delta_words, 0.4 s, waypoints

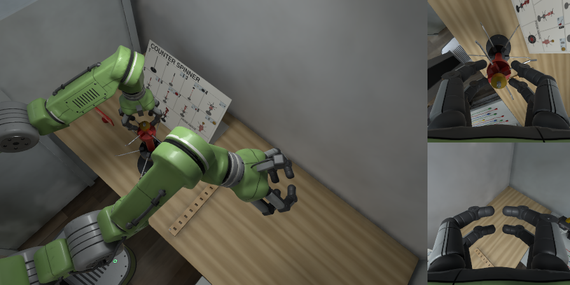R 192 537 164, 82 58 3, 3 0 -100, 11, tips 19 -14 130, 18 14 130, -18 14 131, -18 -14 131. L -159 780 437, 1 100 0, 94 -1 34, 41, tips 18 29 147, 18 -28 146, -18 -28 146, -18 28 146. Base. Camera 1938, 7 90 43, 100 -8 0

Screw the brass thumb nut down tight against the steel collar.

R tipaway 0t500500500i500500500m500500500r500500500 L left 11 near 11 ccw 51t500500500i500500500r500500500 B500500500
